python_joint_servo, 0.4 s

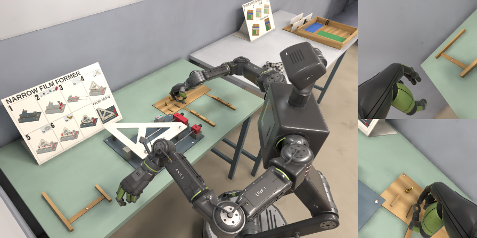R joints 58 65 -63 111 41 -82 75, 504 -358 46, 2 0 -100, 86 -51 2, 10, tips 18 29 106, 18 63 108, 6 44 67, -10 41 60, -22 40 54. L joints 78 48 -71 95 35 -99 80, 585 338 138, 9 16 -98, -71 -68 -18, 43, tips 15 -18 124, 24 -75 126, 6 -76 125, -10 -40 66, -21 -39 59. Torso joints 364. Base. Camera 389 834 980, 6 -74 -67, -99 -13 5
right.servo_j([1.015, 1.136, -1.093, 1.939, 0.711, -1.428, 1.312])
right.gripper.move(0.010)
right.move_thumb(0.018, 0.029, 0.106)
right.move_index(0.018, 0.063, 0.108)
right.move_middle(0.006, 0.044, 0.067)
right.move_ring(-0.010, 0.041, 0.060)
right.move_little(-0.022, 0.040, 0.054)
left.servo_j([1.366, 0.830, -1.247, 1.665, 0.606, -1.730, 1.402])
left.gripper.move(0.043)
left.move_thumb(0.015, -0.018, 0.124)
left.move_index(0.024, -0.075, 0.126)
left.move_middle(0.006, -0.076, 0.125)
left.move_ring(-0.010, -0.040, 0.066)
left.move_little(-0.021, -0.039, 0.059)
torso.move(0.364)
base.move(0.000, 0.000, 0.000)

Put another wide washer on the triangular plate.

right.servo_j([1.100, 1.047, -1.092, 2.115, 0.588, -1.596, 1.460])
right.gripper.move(0.007)
right.move_thumb(0.017, 0.030, 0.105)
right.move_index(0.019, 0.059, 0.106)
right.move_ring(-0.010, 0.041, 0.059)
right.move_little(-0.021, 0.040, 0.054)
left.servo_j([1.362, 0.829, -1.249, 1.664, 0.603, -1.726, 1.405])
left.move_thumb(0.014, -0.018, 0.124)
torso.move(0.366)
